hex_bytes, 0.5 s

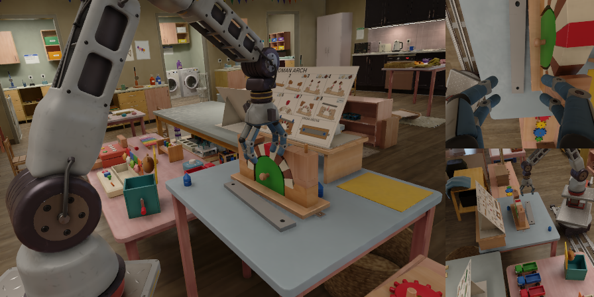R 95 284 791, 0 100 1, 88 0 47, 72, tips 18 -44 146, 18 44 146, -18 44 147, -18 -44 147. Base. Camera 472, -3 31 95, 100 9 0

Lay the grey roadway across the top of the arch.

7357AECD68088058626C2800800800800800800800800800800800800800800800
